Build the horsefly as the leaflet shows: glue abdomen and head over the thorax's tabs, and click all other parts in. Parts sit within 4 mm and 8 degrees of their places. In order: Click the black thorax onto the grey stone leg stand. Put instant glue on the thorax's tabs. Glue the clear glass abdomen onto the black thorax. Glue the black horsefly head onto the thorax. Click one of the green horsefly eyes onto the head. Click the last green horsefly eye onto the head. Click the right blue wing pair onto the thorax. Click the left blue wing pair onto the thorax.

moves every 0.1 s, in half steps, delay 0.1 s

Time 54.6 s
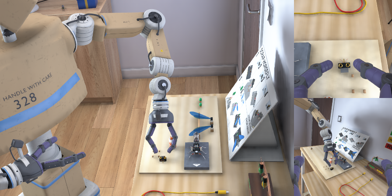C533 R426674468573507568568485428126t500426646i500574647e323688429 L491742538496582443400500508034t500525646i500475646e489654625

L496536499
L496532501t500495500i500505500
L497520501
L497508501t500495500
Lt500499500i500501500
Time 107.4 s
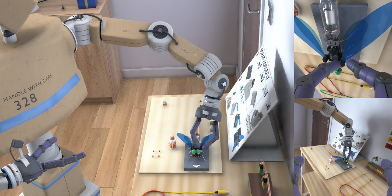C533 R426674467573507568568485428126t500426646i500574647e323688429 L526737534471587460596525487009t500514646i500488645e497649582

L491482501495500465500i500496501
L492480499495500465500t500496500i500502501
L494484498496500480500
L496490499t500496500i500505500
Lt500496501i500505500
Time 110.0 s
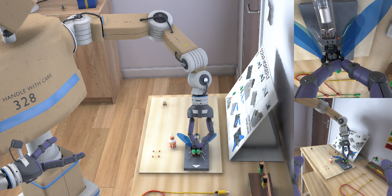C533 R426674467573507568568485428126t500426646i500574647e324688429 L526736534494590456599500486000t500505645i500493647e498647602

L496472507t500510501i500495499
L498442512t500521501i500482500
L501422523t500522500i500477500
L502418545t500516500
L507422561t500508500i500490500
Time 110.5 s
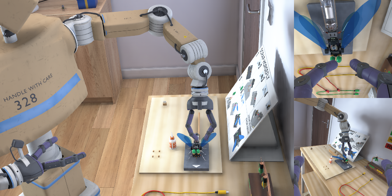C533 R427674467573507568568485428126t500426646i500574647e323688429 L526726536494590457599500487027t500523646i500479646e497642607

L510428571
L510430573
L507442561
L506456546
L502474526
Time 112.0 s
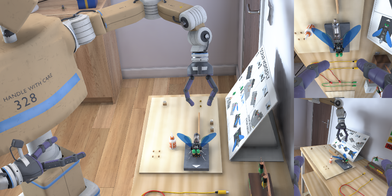C533 R427674468573507568568485428126t500426646i500574647e323688429 L529705556494590457599500486045t500531646i500470646e492632622

hold
hold
hold
hold
hold
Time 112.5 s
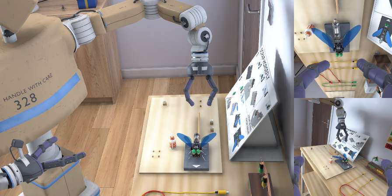C533 R427674468573507568568485428126t500426646i500574647e323688429 L529705556494590457599500486045t500531646i500470646e492632622

done
